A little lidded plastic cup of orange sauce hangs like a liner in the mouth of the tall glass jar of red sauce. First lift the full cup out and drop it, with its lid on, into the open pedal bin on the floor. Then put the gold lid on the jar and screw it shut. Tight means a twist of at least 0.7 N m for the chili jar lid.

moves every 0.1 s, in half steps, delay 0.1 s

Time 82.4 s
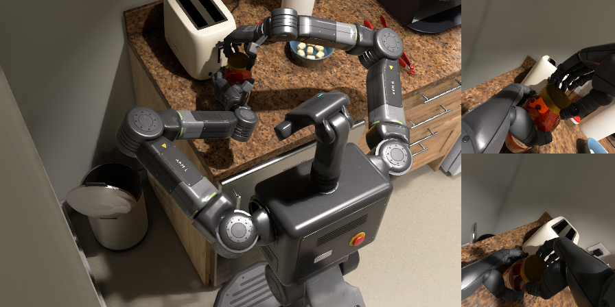C555 R519779530494600503425493566059t516510625i521584625m504584625r487575621l473579609e614758523 L519796530543529586590500455076t515496624i521405625m504405625r487406622l473409609e458756445

R499500497499510502500
R498500499499510502500
R500500500500510500500r500496500 Lt500463495r501505500
R498500499500510500500
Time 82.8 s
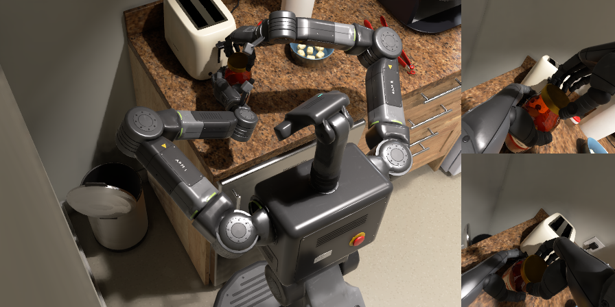C555 R518779530493600503430493571059t513510624i521584625m505584625r487577621l473579609e613757523 L519796530543529585589500455076t515496624i521405625m504405625r487405622l473409609e457756445

R498500499500510500500
R501498498500498500500t508538491m500488498r501500500 L501498498500500500500
R501498498500496500500
hold
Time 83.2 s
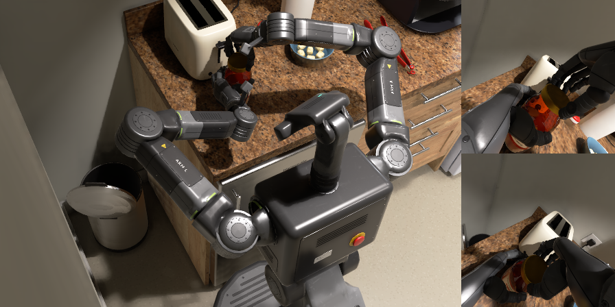C555 R518779529493600503431493572059t513509624i521583625m505584625r487576622l473579609e613757523 L519796529544529585589499455076t515496624i521405625m504405625r488405621l473409609e457756444

Rt508538491r500498500
hold
hold
R498502499499496497500t508538491r500499500
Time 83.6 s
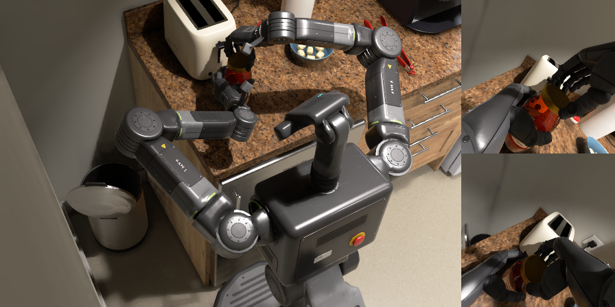C555 R518779529493600503430493572059t514509624i521583625m504584625r487576622l473579609e613757523 L519796529544529585589499455076t515496624i521405625m504405625r488405621l473409609e457756444

R498508499497492494500
R498512499496488491500
R498514499496486491500r500501500
R499514497497486494500
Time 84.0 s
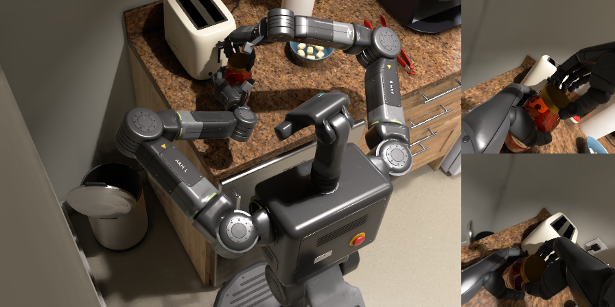C555 R519779530498600501425497566059t517510624i520583625m504583625r487576622l473579609e613757523 L519796529544529585589499455076t515496624i521405625m504405625r488405621l473409609e457756444

R499514497496486495500
R500512496498486496500t503538491m501490499r500498499
R500512496498486496500
R500512496498486496500t500538491
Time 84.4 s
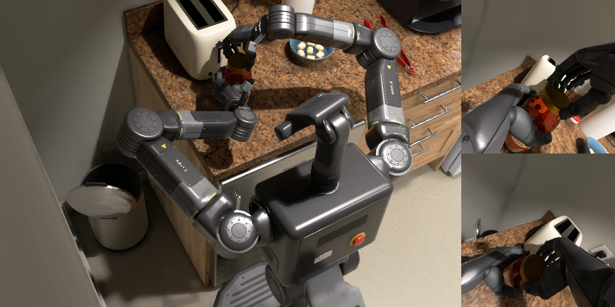C555 R519779530498600501419498559058t520510624i520584625m503583625r487575621l473579609e613758523 L519796529543529585589499455076t515496624i521405625m504405625r488405621l473409609e457756444

R500510496498484496500
R500510496499484497500t498537491
R500504496498486499500 Lm500511500r500506501
R500504496498490499500
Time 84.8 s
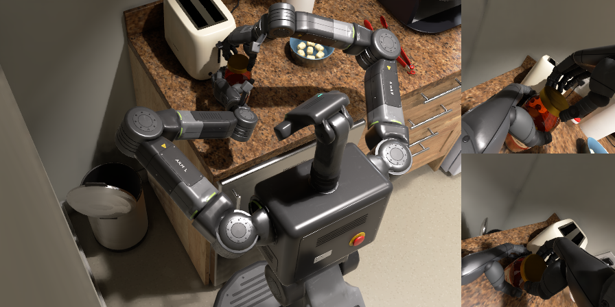C555 R519780530500600500414500551058t519511624i519584625m503584625r487575621l473579609e614760523 L519796529543530585589500455076t515496624i521405625m504405625r488405621l473409609e457756445

R499504495500494500500t497536492
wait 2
R500504496t495536492i501477497
R500504496500498500500
R500506496500504500500
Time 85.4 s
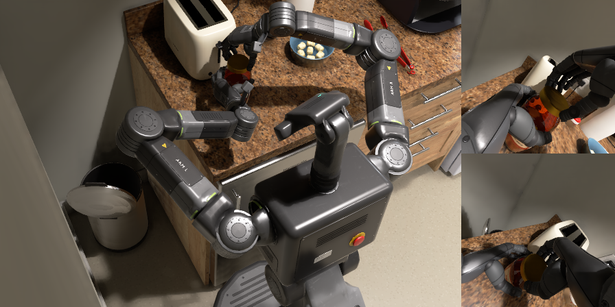C555 R519780530500600500413500550058t519511624i520584625m503584625r487575621l473579609e614760523 L519796529542530586590500456076t515496624i521405625m504405625r487405622l473409609e458756445

R500506496500508500500t494536492m502488499r501499500
R499506495500510500500
R500506496500510500500
R499508497501510498500m501488498r500497500
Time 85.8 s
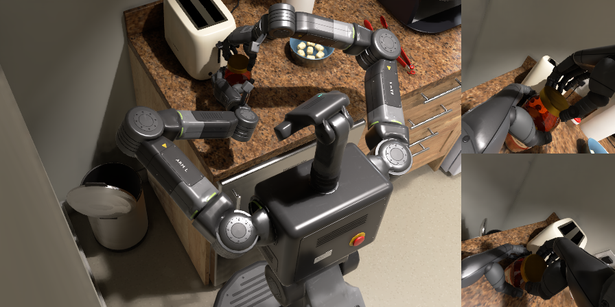C555 R519780530499600500417499556059t515510624i521584625m504584626r488576621l473579609e613759523 L519796529542530586590500456076t515496624i521405625m504405625r487405622l473409609e458756445

R499508497501512498500
R501506498498514499500
R501508498498518499500
R501508498500522500500
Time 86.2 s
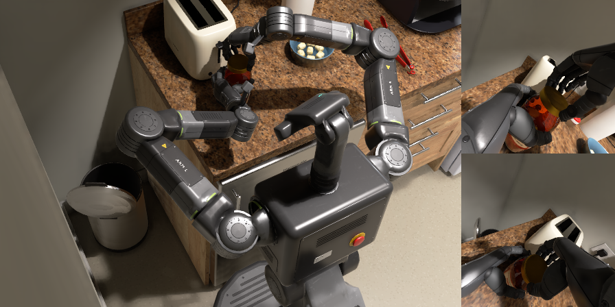C555 R518781529499600500423500564059t511510624i521584625m504584626r487577622l473579609e612758523 L519796529543530586590500456076t515496624i521405625m504405625r487405622l473409609e458756445

R502504497501528498500t504536492i499479497 Lt502464495i500522500
R504504498500538500500r501494499
R503506499500546500500t507536493
R501506498500556500500
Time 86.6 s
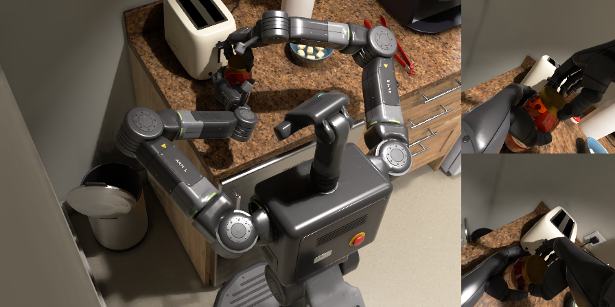C555 R518781530499600499439500579059t510510624i522583625m505585626r487577622l473579609e608755522 L519796529543530585589500455076t515496624i521406625m504405625r488405622l473409609e458756445

R501508498501562498500t507536492
R499508497501564498500
R501506498501564498500
R502506497500564500500t506537492r500496499
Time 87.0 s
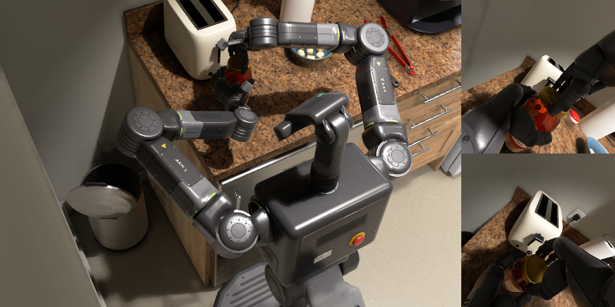C555 R518781530500600500477500597059t513510624i522584625m505585626r487577622l473579609e599750519 L519796529543530585589500455076t515496624i521406625m504405625r488405622l473409609e457756445

R500506496500564500500
R500506496501564498500
R500506496501554498500
R500506496501530498500
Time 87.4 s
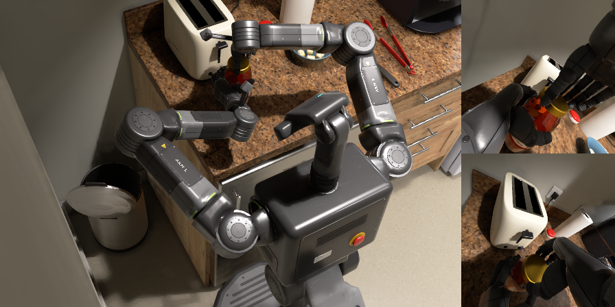C555 R518781530499600500520500598059t514510624i522584625m504585626r487576621l473579609e589748516 L519796529543530585589500455076t515496624i521406625m504405625r488405622l473409609e457756445

hold
hold
R499506497498522499500e484478484
R499506497498544499500e470458469
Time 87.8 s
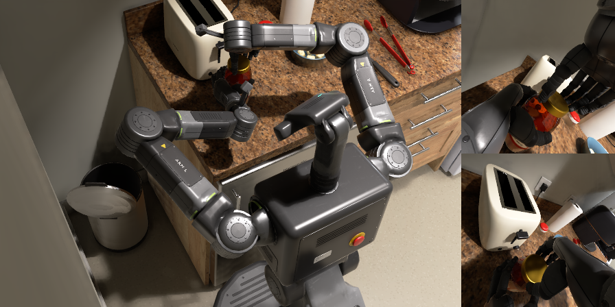C555 R518781530499600500529500596059t514510624i522584625m504585626r487576621l473579609e587746514 L519796529543530585589500455076t515496624i521406625m504405625r488405622l473409609e457756444

R500506496500556500500e461450459
R500506496501556498500e461456456
R499504497500548500500e462468462
R499504497500542500500t507536492i498478497m500487498e465480468 L500498500t503463495r499505500
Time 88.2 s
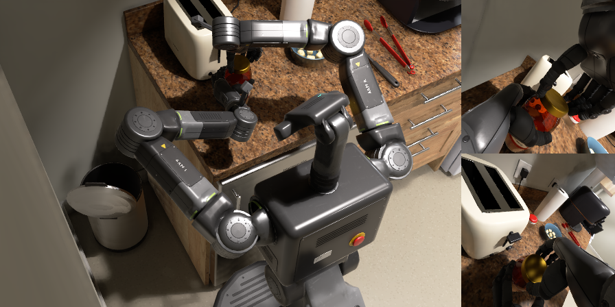C555 R518781530500600500562500579059t513511624i522584625m505585626r487577621l473579609e580737506 L519796529543529585589500455076t515496624i521406625m504405625r488405622l473409609e457756444

R502504497500536500500r501494499e468484472
R502506497498536499500e469486470
R500504496498536499500t511536492e467488469
R500504496498536499500e466492471
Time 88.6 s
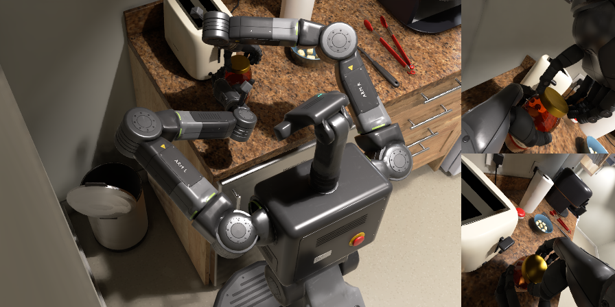C555 R518781530500600500579500561059t511511624i522584625m505585626r487577621l473579609e575734500 L519796529544529585589500454076t515496624i521406625m504405625r487405622l473409609e457756444

R500504496500528500500
R500504496500522500500t513537492r500494499e480500483
R500504496500518500500
R500504496500516500500t515537492e482500487
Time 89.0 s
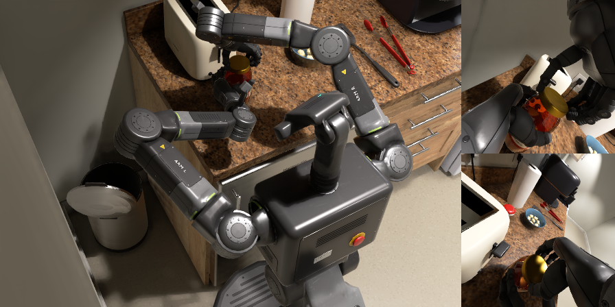C555 R518781531500600501588500548058t513511624i523583625m506585626r487578621l473579609e571733497 L519796529545529584588499453076t514497624i521406625m504405625r487405622l473409609e457756444

R501504494497516501500
R501504494497516501500e484500488
R501504494499516502500
R499504495499518502500e483502485 Lt505463495i499521500r500506500
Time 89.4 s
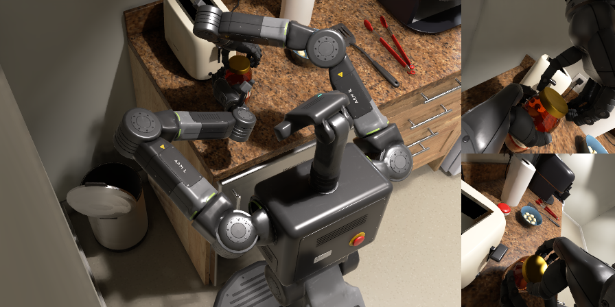C555 R518781531501600501591499542058t514511624i523583625m506585626r487578621l473579609e569732495 L519796529545529584588499453076t514497624i521406625m504405625r487405622l473409609e457756444

R500504496499518502500
R499504495497516501500e482506487
R501504494497516501500t513537491i496479496m498486497r501494499
R500502493499516502500e480502486
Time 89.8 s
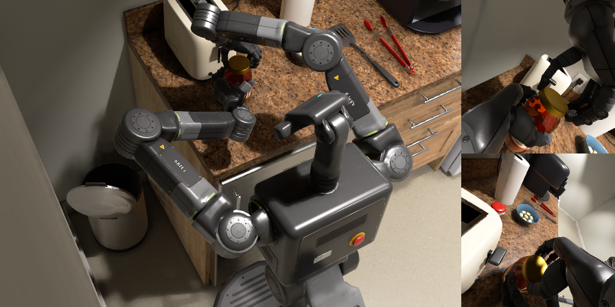C555 R518781531501600500594499535058t513511624i523583625m506585626r487578621l473579609e566732492 L519796529545529584588499453076t514497624i521406625m504406626r487406622l473409609e456756444

R501498498500500500500e500502500 L501498498500500500500
hold
Rt515537491i497480497
hold
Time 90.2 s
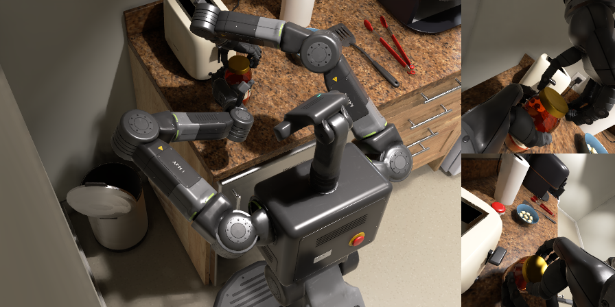C555 R518781531501600500593499536058t515510624i521582625m504585625r487577621l473579609e567731492 L519796529547529583587499451076t515497624i521406625m504406626r487406621l473409609e456756443

hold
Rt511532494i498483498m499489499r501495499 Lt505468497i499518501m500509500r500505500
R501496498t505514499i499493500m500495500r500498500 Lt502486500i500507501m500504500r500502500
Rt500499500i500501500m500501500r500501500 Lt500501500i500499500m500499500r500499500
R502494497t500499500r500501500l500501500 Lt500501500r500499500l500499500
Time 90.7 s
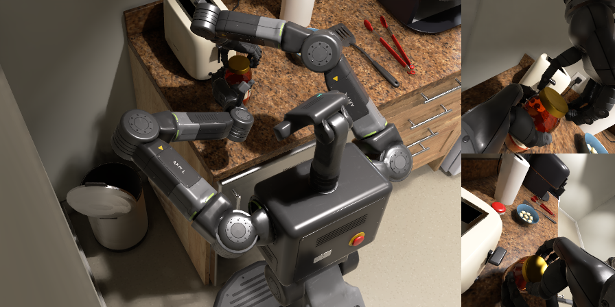C555 R518781531501600500593499536059t515510624i522583625m504585626r487578621l473579609e567731492 L519796529547529583587499451077t515498624i521406626m504405626r487405621l473409609e456756443

R502482497t500499500i500502500m500501500r500502500l500503500e494496487 Lt500501500i500498500m500498500r500498500l500498499
R504468498500500500500t500498500i499502500m500502500r500502500l500504500e490488478 L502498497t500501500i500498500m500498500r500497500l500497499e507490504
R504454498500492500500t500496500i499504500m500504500r500505500l500506500e495482476 L494492483t500504500i500496500m500495500r500495500l500495498e518446492
R502452497500484500500t500491500i500509500m500509500r500513500l500512498 L485486466t501510500i500494500m500490500r500493500l500493497e510434476
